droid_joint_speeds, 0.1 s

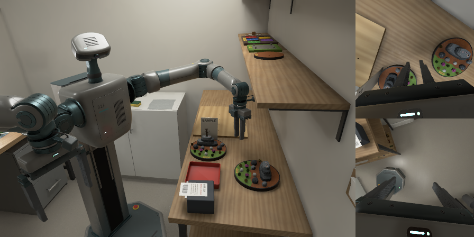R joints -8 120 20 118 -59 85 -147, 433 -443 321, 0 0 -100, 0 -100 0, 128. L joints 100 61 -105 98 94 -80 94, 610 417 115, 5 -3 -100, 84 -54 6, 33. Torso joints 716. Base. Camera 975 -660 780, -52 73 -44, 83 55 -6

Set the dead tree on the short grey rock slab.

[0.00, 0.00, 0.00, 0.00, 0.00, 0.00, 0.00, 0.00, 0.02, 0.71, 0.08, 0.34, -0.09, 0.02, -0.41, 0.70, 0.000, 0.000, 0.000, 0.00]
